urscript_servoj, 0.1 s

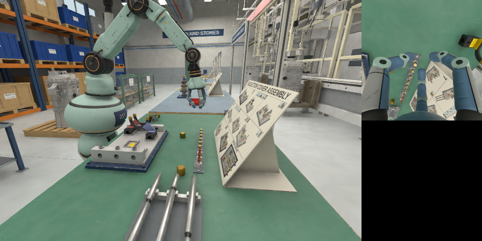R joints 2 34 99 0 34 8, 542 -24 931, 13 -1 -99, 97 -19 12, 34, tips 0 -25 147, 22 13 146, -21 12 146. Torso joints 305. Base. Camera 572 -918 1120, -14 95 -29, 99 14 -2
servoj([0.0431, 0.5988, 1.7270, 0.0076, 0.5907, 0.1399])
rq_move(194)
set_thumb([0.000, -0.025, 0.147])
set_index([0.022, 0.013, 0.146])
set_middle([-0.021, 0.012, 0.146])
set_torso([0.305])
set_base([0.000, 0.000, 0.0000])

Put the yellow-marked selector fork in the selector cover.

servoj([0.0111, 0.6641, 1.6225, 0.0297, 0.5752, 0.3233])
rq_move(195)
set_index([0.022, 0.012, 0.147])
set_middle([-0.022, 0.012, 0.146])
set_base([0.000, 0.000, 0.0001])
